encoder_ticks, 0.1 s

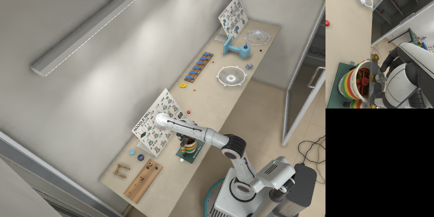R joints -1 11 87 -83 142 57, 482 -86 196, -21 11 -97, -48 -88 1, 20, tips 24 37 154, 24 96 156, 9 62 105, -14 56 93, -30 56 84. Torso joints 408. Base. Camera 74 533 1527, 41 -44 -80, -85 -50 -16
2032,2177,3039,1101,3669,2693,20,24,37,154,24,96,156,9,62,105,-14,56,93,-30,56,84,408,0,0,2048

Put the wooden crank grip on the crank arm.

2032,2179,3035,1097,3674,2688,20,24,37,154,24,96,156,9,62,104,-14,57,93,-30,56,84,408,0,0,2048
